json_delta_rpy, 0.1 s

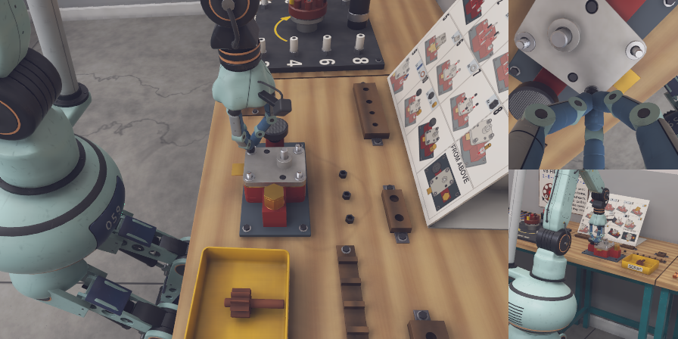R 345 30 913, 1 1 -100, -95 -32 -1, 0, tips 0 -7 148, 7 2 147, -4 4 147. Base. Camera 467 -460 1359, -16 67 -72, 98 17 -7

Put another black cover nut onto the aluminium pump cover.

{"arm": {"position": {"x": 0.6, "y": 0.1, "z": 0.4}, "rotation": {"roll": 0.0, "pitch": 0.0, "yaw": 0.8}, "grip": 0.03}}
